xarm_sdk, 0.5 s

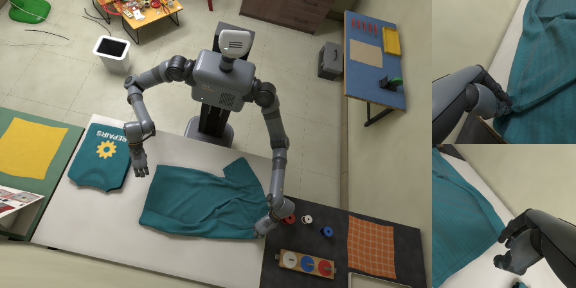R 545 -248 146, 17 8 -98, 88 43 18, 23, tips 16 27 124, 25 67 125, 6 67 125, -14 67 121. L 674 381 45, 26 7 -96, -75 64 -16, 0, tips 13 -42 124, 24 -49 125, 6 -54 125, -13 -48 121. Base. Camera 821 27 1324, -40 2 -92, -24 96 13
right.set_servo_cartesian([545.2, -247.6, 145.8, 169.4, -0.1, 116.2])
right.set_gripper_position(206)
right.move_thumb(16.4, 27.0, 123.6)
right.move_index(25.3, 66.6, 124.8)
right.move_middle(5.6, 66.7, 124.6)
right.move_ring(-14.3, 66.6, 121.1)
left.set_servo_cartesian([674.2, 381.3, 45.0, -170.8, 12.5, -128.4])
left.set_gripper_position(0)
left.move_thumb(13.4, -42.0, 124.0)
left.move_index(23.7, -49.3, 124.6)
left.move_middle(5.6, -53.6, 125.4)
left.move_ring(-12.6, -47.8, 121.1)
base.move(0.0, 0.0, 0.0)

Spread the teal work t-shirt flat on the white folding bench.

right.set_servo_cartesian([545.4, -247.7, 145.6, 169.4, -0.1, 116.2])
right.move_thumb(16.5, 27.0, 123.6)
right.move_index(24.8, 65.9, 125.3)
right.move_middle(5.6, 66.1, 125.0)
right.move_ring(-14.3, 66.3, 120.5)
left.set_servo_cartesian([688.7, 386.9, 55.8, -170.7, 12.5, -128.3])
left.move_thumb(23.4, -84.9, 99.0)
left.move_index(21.8, -24.4, 111.1)
left.move_middle(5.6, -38.3, 117.2)
left.move_ring(-13.1, -47.6, 121.1)
